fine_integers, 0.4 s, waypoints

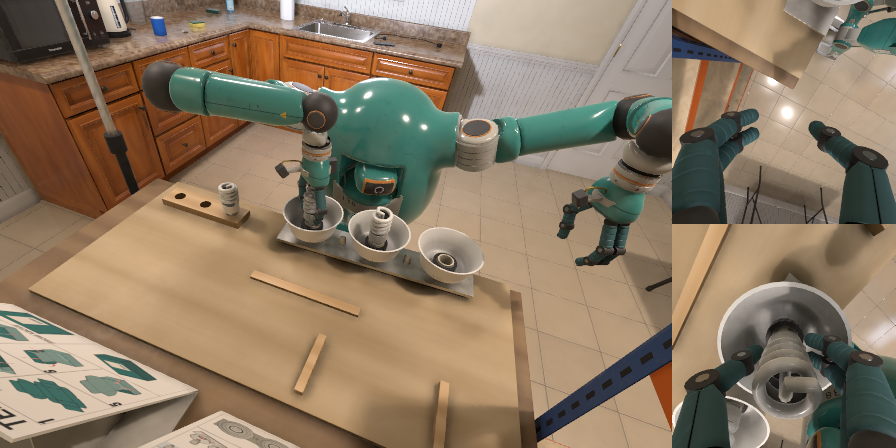R 316 -101 990, 0 0 -100, -80 -59 0, 45, tips 0 -32 146, 12 30 146, -12 30 146. L 315 435 1065, -1 0 -100, -94 -34 1, 55, tips 0 36 146, 12 -36 147, -12 -36 146. Base. Camera 878 64 1462, -74 -14 -65, -26 96 9
31604,-10134,98993,28010,-14138,20,4502,0,-3182,14573,1151,3032,14642,-1151,3029,14627,31512,43497,106482,25693,-17965,-193,5492,0,3645,14567,1152,-3556,14669,-1151,-3558,14642,0,0,0

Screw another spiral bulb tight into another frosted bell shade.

31534,-10017,98965,31291,-2278,-60,3449,0,-2367,14429,1151,2588,14642,-1151,2545,14626,31505,43500,106478,25694,-17961,-196,5548,0,3669,14569,1151,-3521,14669,-1152,-3520,14644,-9,0,1
